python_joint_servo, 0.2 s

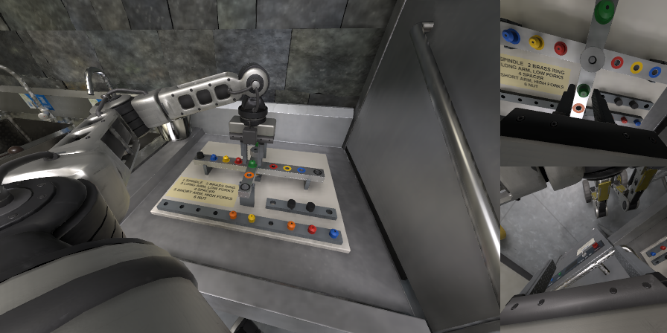R joints 154 75 -101 131 -41 116 -114, 211 -280 296, 0 0 -100, 0 100 0, 110. L joints 85 65 -72 109 -88 103 72, 410 302 131, 0 0 -100, 47 -88 0, 32. Torso joints 299. Base. Head 40 38. Camera 106 56 414, 60 51 -62, 64 -77 0
right.servo_j([2.687, 1.312, -1.756, 2.281, -0.717, 2.022, -1.995])
right.gripper.move(0.110)
left.servo_j([1.475, 1.129, -1.257, 1.902, -1.534, 1.797, 1.262])
left.gripper.move(0.032)
torso.move(0.299)
base.move(0.000, 0.000, 0.000)
head.move(0.699, 0.665)

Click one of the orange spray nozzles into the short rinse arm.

right.servo_j([2.688, 1.313, -1.756, 2.282, -0.717, 2.022, -1.995])
left.servo_j([1.511, 1.133, -1.230, 1.928, -1.491, 1.846, 1.292])
left.gripper.move(0.035)
head.move(0.697, 0.664)
